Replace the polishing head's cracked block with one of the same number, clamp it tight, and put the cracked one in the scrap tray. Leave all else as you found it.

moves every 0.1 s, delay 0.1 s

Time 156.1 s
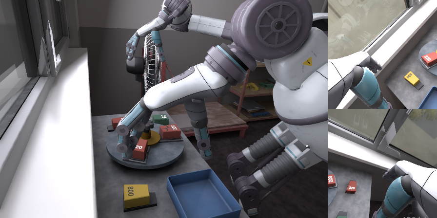C524 R483544485499600500400499506119t521486652i530630654m506630655e527509597 L504555332500600500600500495119t521513652i530370654m506370654e620568321

hold
L498501505500501500500t500497501i500503501m500504500
L496504514500502500500t500493501i500507501m500507500
L493508527500503500500t500490501i500510501m500510500
L490512539500505500500t500490500i500510500m500510500
L487514548500506500500t500490500i500509500m500511500
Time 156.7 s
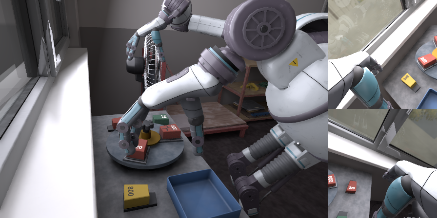C524 R483544485499600500400499506119t521486652i530630654m506630655e527509597 L503557339500600500600500492105t522505653i530380655m506379654e620568320

L485516554500507500500t500490500i500510500m500511500
L485517557501507500500t500489500i500510500m500511500
L485517557501507501500t500495500i500509500m500505500
L485517557501507501500t500496500i500503500m500505500
L484517557501507501500t500501500i500499500m500501500
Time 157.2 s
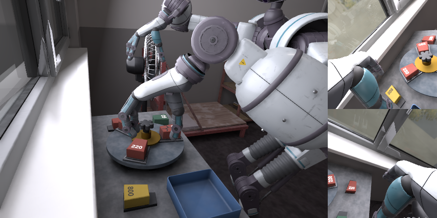C524 R483544485499600500400499506119t521486652i530630654m506630655e527509597 L496565366500600499598499480077t522491653i530395655m506393654e615562319

L486515552501507500500t500491500i500504500m500503500
L488513543501506501500t500499500i500501500
L490511537501505501500t500498500m500501500e481483498
L489512537502505501500i500500499m500501500e476506505
L488512541501505501500i500501500e467529514
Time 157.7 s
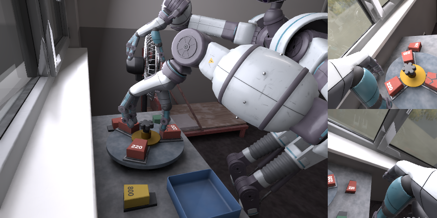C524 R483544485499600500400499506119t521486652i530630654m506630655e527509597 L491573390500600499595499470071t522488653i530396655m506396655e603550317

L487514546501506501500
L487512544500505500500
L489510538500505500500
L492507528
L496505519501503501500
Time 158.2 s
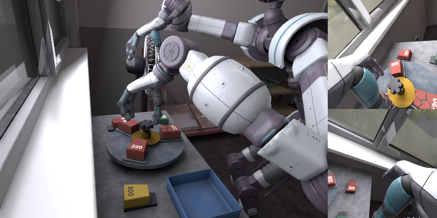C524 R482544485499600500400499506119t521486652i530630654m506630655e527509597 L486578410500600499593500462070t522487653i530397655m506397655e586567327

L498502509
hold
hold
hold
Le500492497
Le502480491
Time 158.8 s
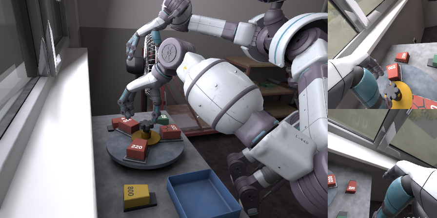C524 R483544485499600500400499506119t521486652i530630654m506630655e527509597 L485579413500600500592501461070t522487653i530397655m506397655e585569328

Le504469486
Le504466486
L501501500e503469489
Le504472490
Le504473491
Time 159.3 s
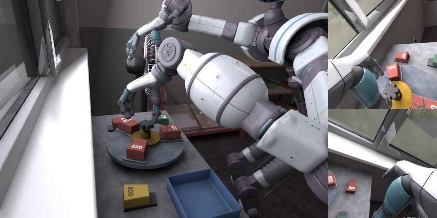C524 R483544485499600500400499506119t521486652i530630654m506630655e527509597 L485579413500600500592500461070t522487653i530397655m506397655e586556323

Le502475493
Le502478494
Le501478495
Le501479496
L500500499e502482496
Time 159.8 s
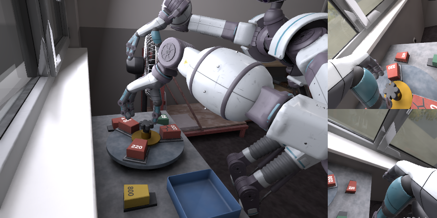C524 R483544485499600500400499506119t521486652i530630654m506630655e527509597 L485579413499600500592501461070t522487653i530397655m506397655e587544319

Le501483497
L500500499500500499500e500484497
Le499485498
Le500486498
Le501487498
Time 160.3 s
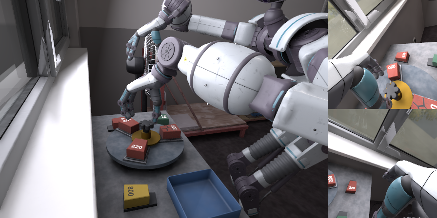C524 R483544485499600500400499506119t521486652i530630654m506630655e527509597 L485579413500600500592500461070t522487653i530397655m506397655e587535318

Le501487498
Le501487498
hold
L500500500e500488499
L501501500e502489498
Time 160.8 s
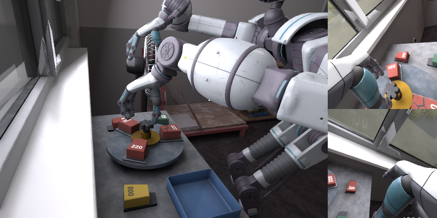C524 R483544485499600500400499506119t521486652i530630654m506630655e527509597 L485579413500600500592500461070t522487653i530397655m506397655e587529317

Le501492499
hold
hold
hold
hold
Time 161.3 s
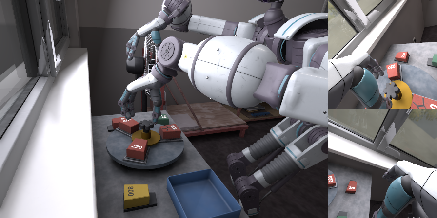C524 R483544485499600500400499506119t521486652i530630654m506630655e527509597 L485579413500600500592500461070t522487653i530397655m506397655e587527317

L500508500
L499516500
L498520501
L496516502
L497509507
L497503512
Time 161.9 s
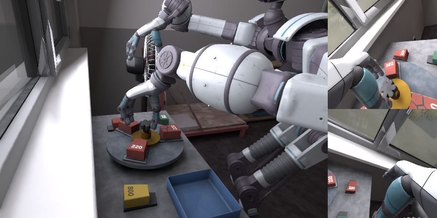C524 R483544485499600500400499506119t521486652i530630654m506630655e527509597 L485586413500600500592500461070t522487653i530397655m506397655e586529317

L498500519500502501500
L498499524500504500500
L493499526500505500500t503494500
L485499523500506500500t503491501e474502510
L478500515500506501500t501488500e478503509
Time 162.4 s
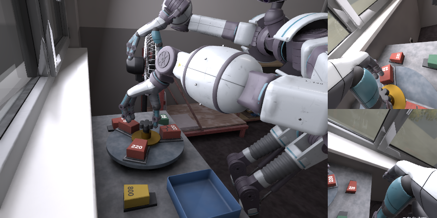C524 R483544485499600500400499505119t521486652i530630654m506630655e527509597 L484586422500600500590500457078t521496653i530397655m506397655e579531320

L475500504500506501500t498486500e482501508
L477500493500506500500t494487500
L481500483500506500500t493493500
L491500478501506501500t492498500
L501500476501506501500t493502500
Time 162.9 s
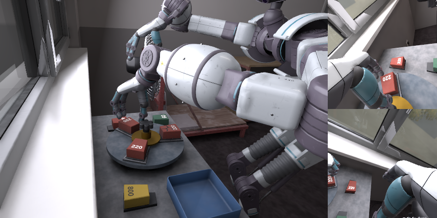C524 R482544485499600500400499506119t521486652i530630654m506630655e527509597 L473586423500600500585500448062t524479653i530397655m506397655e573532323

L511500479500506500500t495505500
L518500484500506500500t497508500
L524500494500506500500t500510500
L526500503500506500500t503511500
L524499514500506500500t506510500
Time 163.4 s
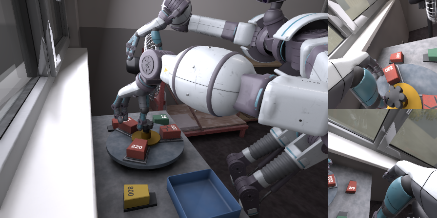C524 R482544485499600500400499506119t521486652i530630654m506630655e527509597 L478586415500600500580500440064t514481653i530397655m506397655e581530319

L518499522500505500500t509506500
L508499526500505499500t510501501
L498500527500505499500t509496501
L488500523501506500500t506492501
L481500516501506500500t502489500e476502510
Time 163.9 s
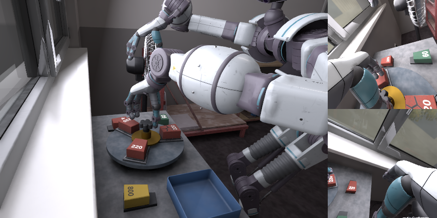C524 R483544485499600500400499506119t521486652i530630654m506630655e527509597 L485586425500600500573500432080t525498653i530397655m506397655e577532321

L477500505500506500500t498487500
L476500496500506500500t494489500
L481500485500506500500t491493500
L488501478500506501500t489499500
L499501475500506501500t489504500
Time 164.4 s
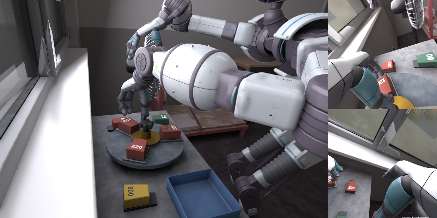C524 R483544486499600500400499506119t521486652i530630654m506630655e527509597 L477585427501600500567500426063t529480653i530397655m506397655e571532324

L508501477500506500500t491508500
L509500485t495510500
Lt499511500
Lt502509501
Lt503507501
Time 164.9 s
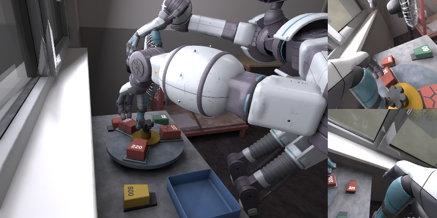C524 R483544485499600500400499505119t521486652i530630654m506630655e527509597 L477586418500600500562500421067t516485653i530397655m506397655e576531322

Lt505505501
Lt505503500
L500498499t505501500
L497490496t505500500
L497481494501501500500t505499500
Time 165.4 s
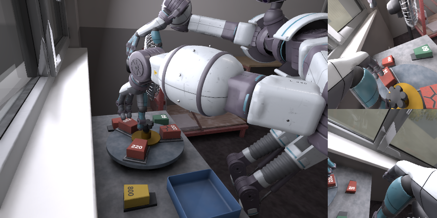C524 R483544485499600500400499506119t521486652i530630654m506630655e527509597 L477585418500600500562500421073t519490653i530397655m506397655e576531322

L511476499500504500500t504499500
L529478507500508500500t500498500
L544487513500512500500
L549497513500514500500t498498500e522491492
L549511510500514500500
